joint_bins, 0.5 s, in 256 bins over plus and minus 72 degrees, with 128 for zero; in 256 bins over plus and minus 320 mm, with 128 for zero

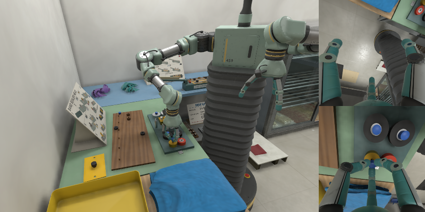R joints 78 46 -111 105 -128 76 112, 445 -254 69, 0 0 -100, -34 94 0, 12, tips 0 -13 146, 13 7 146, -13 8 146. L joints 100 33 -84 113 -119 120 -50, 436 122 360, 0 0 -100, 0 -100 0, 142, tips 0 82 147, 71 -41 147, -71 -41 147. Torso joints 497. Base. Camera 1192 28 674, -80 -38 -46, -41 91 -4

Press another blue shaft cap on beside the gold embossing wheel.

126 128 128 127 127 127 128 1 128 128 128 128 128 128 128 128 128 128 128 128 128 128 128 128 255 128 128 128 128 128 128 128 128 128 128 128 128 128
